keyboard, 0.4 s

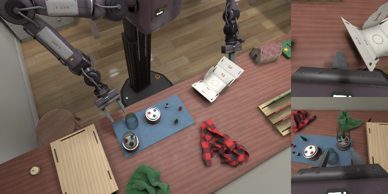R -141 800 304, 47 67 -58, -78 1 -62, 62. L 536 940 706, 19 73 -65, -96 0 -29, 0. Base. Camera 970, -1 89 45, 100 1 0

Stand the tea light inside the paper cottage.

R> a80 f14 s29 i1 e14
